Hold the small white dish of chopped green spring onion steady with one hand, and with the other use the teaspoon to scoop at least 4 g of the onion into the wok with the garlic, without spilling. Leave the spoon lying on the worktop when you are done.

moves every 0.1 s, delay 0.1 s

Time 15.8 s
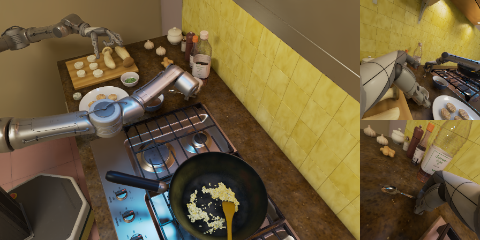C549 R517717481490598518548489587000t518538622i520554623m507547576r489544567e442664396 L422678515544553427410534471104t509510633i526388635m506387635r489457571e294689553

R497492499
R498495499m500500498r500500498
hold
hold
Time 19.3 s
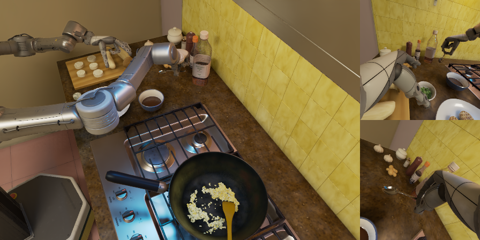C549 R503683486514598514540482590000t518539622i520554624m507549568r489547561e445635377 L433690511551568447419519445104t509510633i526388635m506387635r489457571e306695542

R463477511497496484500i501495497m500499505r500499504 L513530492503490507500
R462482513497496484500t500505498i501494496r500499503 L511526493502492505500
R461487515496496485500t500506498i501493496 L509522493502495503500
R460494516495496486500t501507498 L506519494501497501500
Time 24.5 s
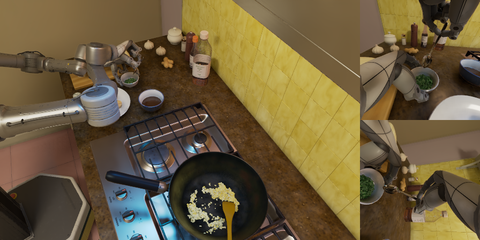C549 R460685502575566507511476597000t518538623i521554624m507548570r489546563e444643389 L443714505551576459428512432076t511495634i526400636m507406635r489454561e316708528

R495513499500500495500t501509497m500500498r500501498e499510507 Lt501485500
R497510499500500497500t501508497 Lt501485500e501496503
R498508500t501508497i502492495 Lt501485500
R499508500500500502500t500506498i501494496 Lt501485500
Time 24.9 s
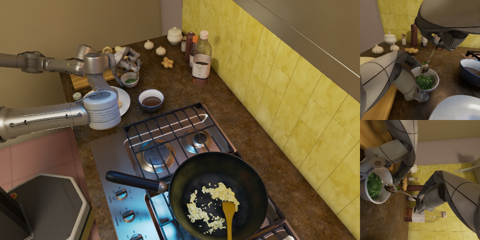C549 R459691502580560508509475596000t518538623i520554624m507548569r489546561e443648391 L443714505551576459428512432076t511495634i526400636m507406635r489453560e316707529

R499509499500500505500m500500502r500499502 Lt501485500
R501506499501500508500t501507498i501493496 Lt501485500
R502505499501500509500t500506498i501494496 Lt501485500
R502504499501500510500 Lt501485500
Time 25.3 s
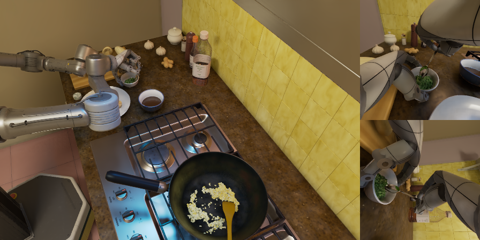C549 R459695502576565508511475596000t518538623i520554624m507548570r489546562e443650390 L443714505551576459428512432076t511495634i526400636m507406635r489453560e316707529

R503504499501500511500m500499502r500500501 Lt501485500
R503504499501500511500 Lt501485500
R503504499502500511500r500499501 Lt501485500i499507500
R503504499502500511500 Lt501485500
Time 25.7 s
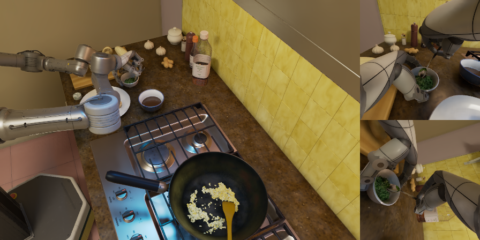C549 R460698502565576509515476596000t518538623i520554624m507547572r489546563e444650388 L443714505551576459428512432076t511495634i526400636m507406635r489453560e316707529

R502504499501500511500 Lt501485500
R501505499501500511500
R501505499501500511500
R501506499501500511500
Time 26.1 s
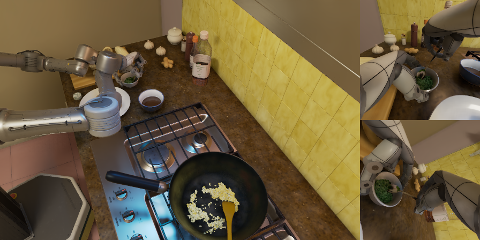C549 R461700502551585511519477595000t518538623i520554624m507547572r489545564e444650385 L443714505551576459428512432076t511495634i526400635m507406635r489453560e316707529

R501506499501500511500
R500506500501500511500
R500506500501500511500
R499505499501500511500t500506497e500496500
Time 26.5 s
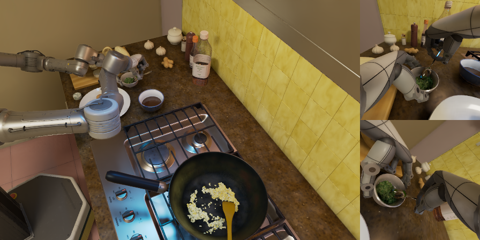C549 R461704502536593512523479595000t518538623i520553623m507547572r489545564e445650384 L443714505551576459428512432076t511495634i526400635m507406635r489453560e316707529

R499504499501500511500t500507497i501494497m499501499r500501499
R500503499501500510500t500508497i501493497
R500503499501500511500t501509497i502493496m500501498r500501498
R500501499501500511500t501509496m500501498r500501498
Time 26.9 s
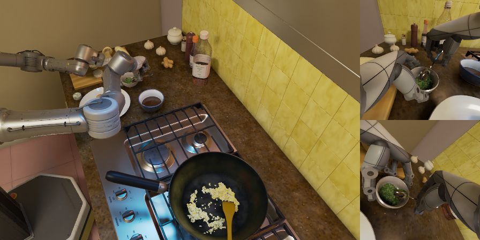C549 R461707502521597513526482595000t518538623i520553623m507548571r489545563e445648383 L443714505551576460428513432076t511495634i526400635m507406635r489453560e316706529

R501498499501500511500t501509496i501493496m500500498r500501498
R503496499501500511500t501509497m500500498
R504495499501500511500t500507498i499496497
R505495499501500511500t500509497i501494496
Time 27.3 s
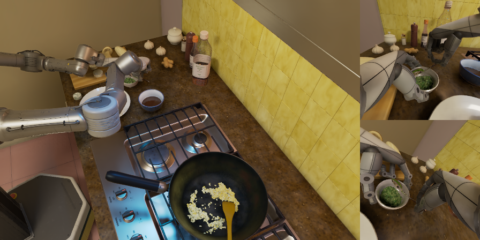C549 R461707502504599515529485595000t518540622i520552622m507548569r489547561e445645382 L443714505551576460428512432076t511495634i526400635m507406635r489453560e316706529

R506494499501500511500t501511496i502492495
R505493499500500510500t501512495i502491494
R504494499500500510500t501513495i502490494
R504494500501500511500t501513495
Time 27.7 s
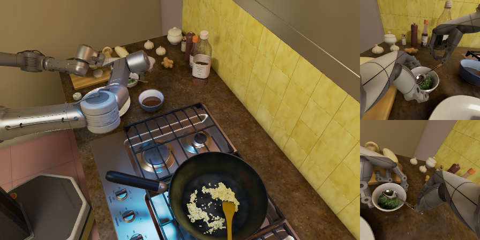C549 R463705501488598516531489594000t518541622i520552622m507548568r489547561e445642384 L443714505551576460428512432076t511495634i526400635m507406635r489453560e316706529

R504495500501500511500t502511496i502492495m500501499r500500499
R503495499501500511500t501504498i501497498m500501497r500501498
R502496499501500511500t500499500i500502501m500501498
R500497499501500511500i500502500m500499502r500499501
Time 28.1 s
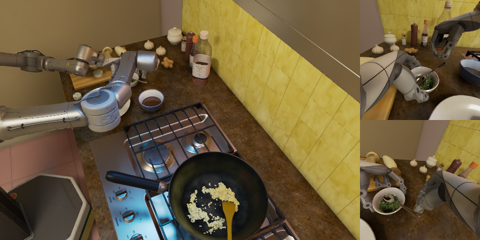C549 R465703501472594517532492594000t518541622i520552622m507549567r489547560e444643385 L443714505551576460428512432076t511495634i526400635m507406635r489453560e316706529

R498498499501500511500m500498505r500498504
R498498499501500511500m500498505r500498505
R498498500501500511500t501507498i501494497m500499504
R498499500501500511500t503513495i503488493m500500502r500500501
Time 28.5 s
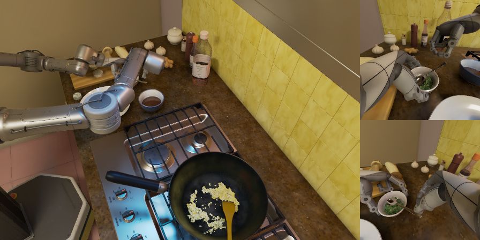C549 R465702501457588519533496594000t518540622i520555622m507547570r489545563e444648387 L443714505551576460428512432076t511495634i526400635m507406635r489453560e316706529

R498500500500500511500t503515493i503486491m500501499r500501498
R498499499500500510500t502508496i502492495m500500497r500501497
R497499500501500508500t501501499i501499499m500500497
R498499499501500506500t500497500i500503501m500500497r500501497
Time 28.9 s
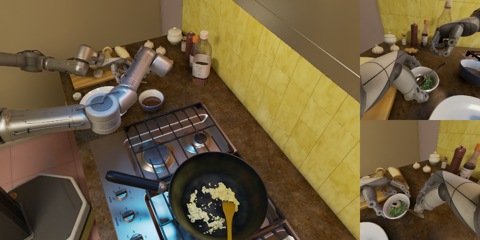C549 R464702502443580519533501594000t518542621i521553621m507548570r489546562e443652390 L443714505551576460428512432076t511495634i526400635m507406635r489453560e316706529

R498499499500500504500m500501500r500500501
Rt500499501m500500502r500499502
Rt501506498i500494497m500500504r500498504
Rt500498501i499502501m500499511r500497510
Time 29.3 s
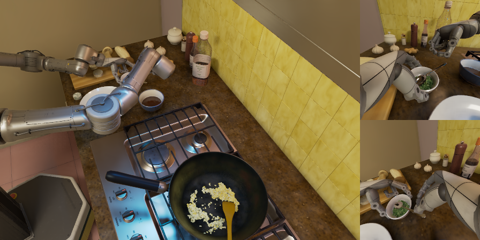C549 R463702501438576520533503594000t518539621i521555622m507548569r489546562e443654392 L443714505551576460428512432076t511495634i526400635m507406635r489453560e316706529

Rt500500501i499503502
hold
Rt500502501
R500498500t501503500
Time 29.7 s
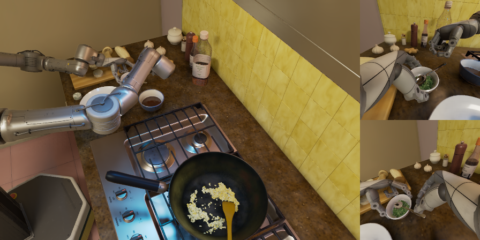C549 R463702501438576520533503594000t518540622i520557624m507547580r489543571e443654392 L443714505551576460428512432076t511495634i526400635m507406635r489453560e316706529

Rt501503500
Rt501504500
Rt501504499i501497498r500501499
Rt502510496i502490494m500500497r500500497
